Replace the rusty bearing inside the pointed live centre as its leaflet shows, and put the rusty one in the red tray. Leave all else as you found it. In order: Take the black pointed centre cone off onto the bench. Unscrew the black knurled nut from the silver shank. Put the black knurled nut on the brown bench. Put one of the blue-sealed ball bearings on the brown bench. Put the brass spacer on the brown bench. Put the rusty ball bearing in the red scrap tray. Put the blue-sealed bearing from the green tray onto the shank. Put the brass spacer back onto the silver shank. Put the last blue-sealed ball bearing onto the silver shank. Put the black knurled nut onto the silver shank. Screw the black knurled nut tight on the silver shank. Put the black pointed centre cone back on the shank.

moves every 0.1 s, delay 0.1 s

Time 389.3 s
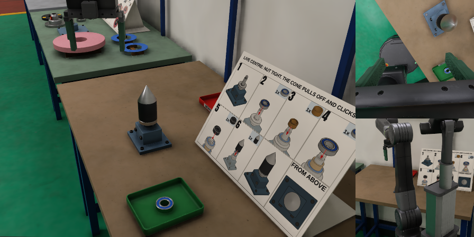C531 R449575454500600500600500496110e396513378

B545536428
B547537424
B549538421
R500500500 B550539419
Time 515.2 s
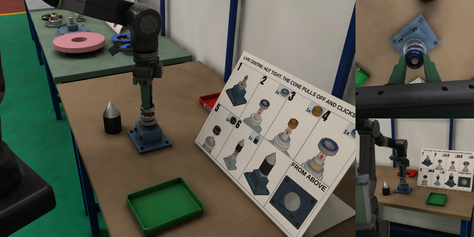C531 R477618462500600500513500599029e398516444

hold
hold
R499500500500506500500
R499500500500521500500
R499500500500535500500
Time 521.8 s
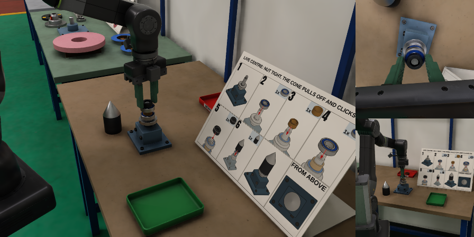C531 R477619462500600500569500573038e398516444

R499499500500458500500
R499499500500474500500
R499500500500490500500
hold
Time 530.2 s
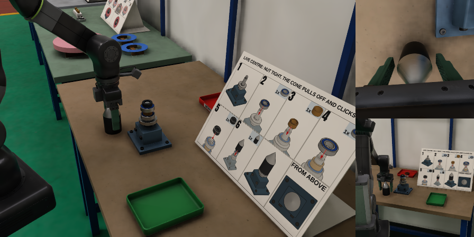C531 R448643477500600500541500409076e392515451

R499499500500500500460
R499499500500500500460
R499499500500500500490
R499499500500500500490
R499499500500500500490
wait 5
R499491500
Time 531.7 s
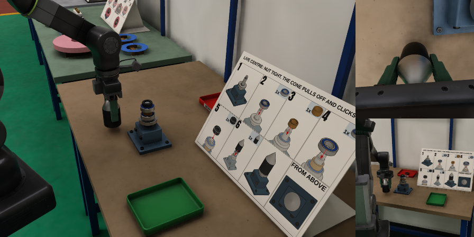C531 R448635477500600500541500409054e388514447

R511451494
R518453490
R524456487
R530461484
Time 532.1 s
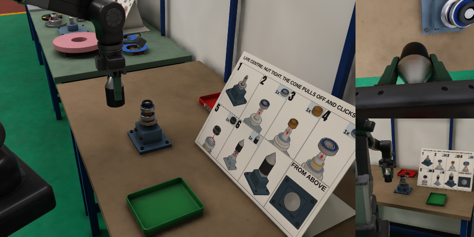C531 R454615474500600500541500409054e381512440

R535467482
R537477481
R535486482
R529497485
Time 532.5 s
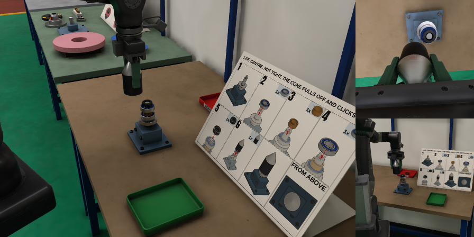C531 R469604466500600500541500409054e385513440

R522506488
R512510493
R503510498
R498505500
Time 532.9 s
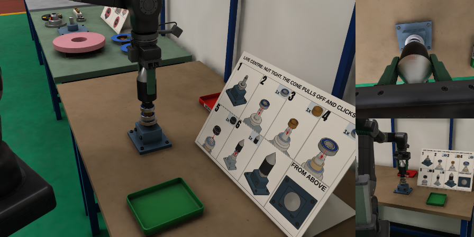C531 R477607462500600500541500409054e393514442

hold
hold
hold
R499499500
R499501500
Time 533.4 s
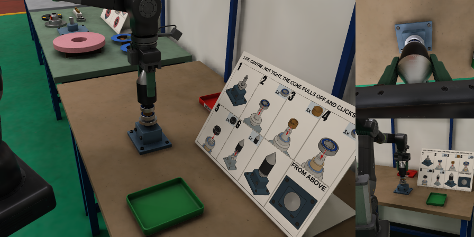C531 R477608462500600500541500409054e394515442

R499502500
R499502500
R499503500
R499503500
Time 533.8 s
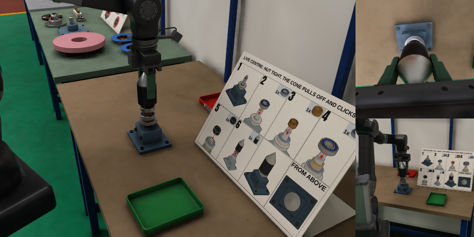C531 R477610462500600500541500409054e395515443

R498503500
R498502500
R499502500
R499502500
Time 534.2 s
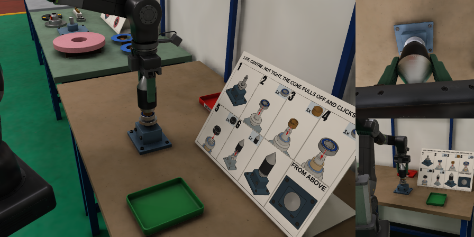C531 R477613462500600500541500409054e396515443

R499503500
R499503500
R499503500
R498502499
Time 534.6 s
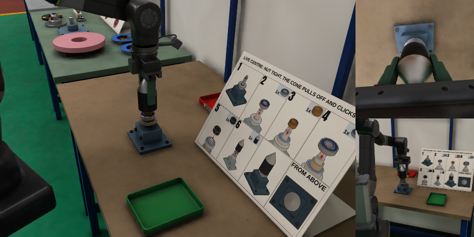C531 R477615463500600500541500409054e397515444

R498502499
R499502500
R499503500
R499503500
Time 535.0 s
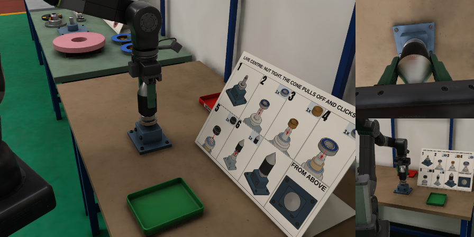C531 R477617462500600500541500409054e398516444

R499502500
R499502500
R498502500
R499503500
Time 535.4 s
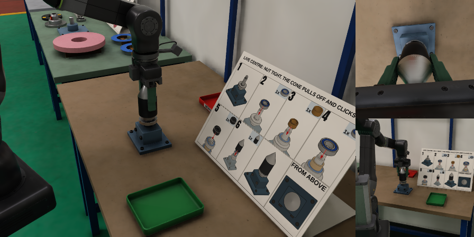C531 R477620462500600500541500409054e399516445

R499503500
R499503499
R498502499
R498502500
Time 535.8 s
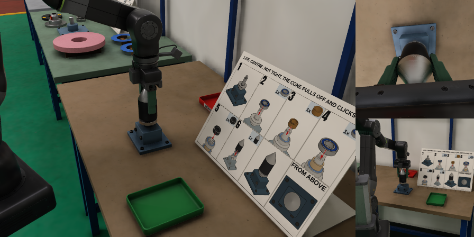C531 R477622462500600500541500409054e400516445

R499502500
R499504500
R499505500
hold
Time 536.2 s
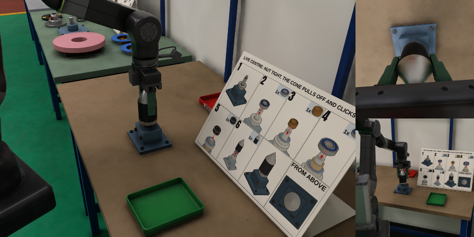C531 R477623462500600500541500409054e400516445

hold
R499502500
R499501500
R499499500
R499498500
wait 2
R499500500501500500527
hold
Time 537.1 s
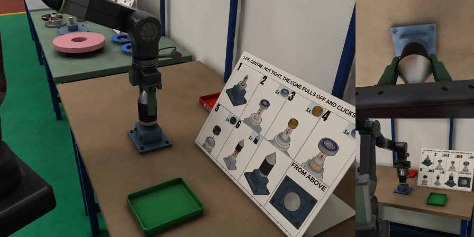C531 R477623462500600500541500409054e400516445

hold
hold
R499500500500500500500
hold
R499495500
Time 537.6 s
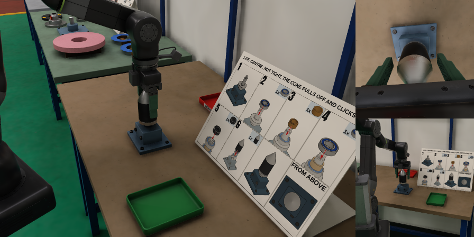C531 R477623462500600500541500409081e400516445

R499488500
R499478500
R499469500
R499462500
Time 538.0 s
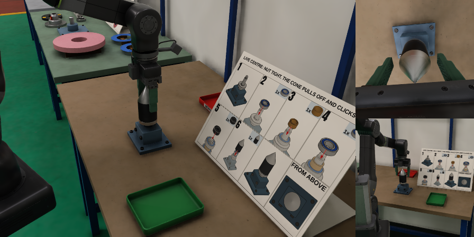C531 R477617462500600500541500409081e398516444

R499459500
R499459500
R499463500
R499469500
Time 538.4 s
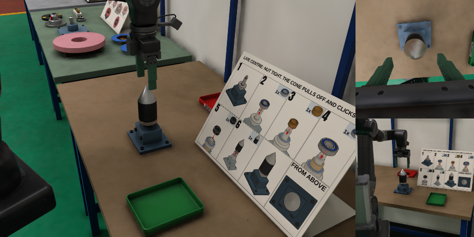C531 R477600462500600500541500409081e392514441

R499476500
R500484500
hold
R499498500
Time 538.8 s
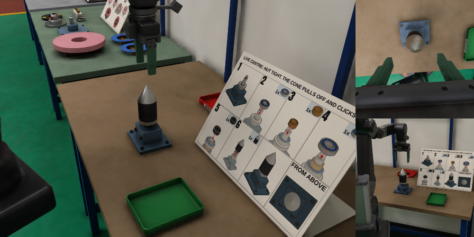C531 R477591462500600500541500409081e389513440

hold
hold
hold
hold
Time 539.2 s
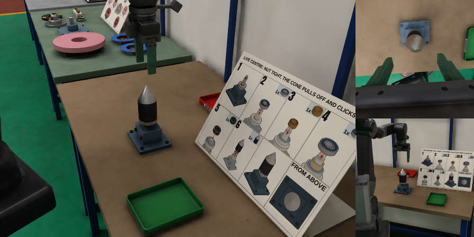C531 R477591462500600500541500409081e389513440

hold
hold
hold
hold
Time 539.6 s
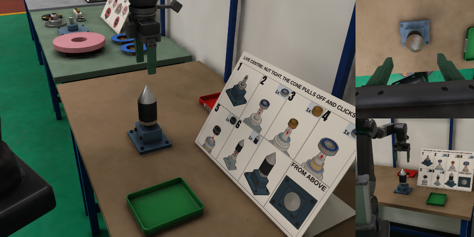C531 R477591462500600500541500409081e389513440

done
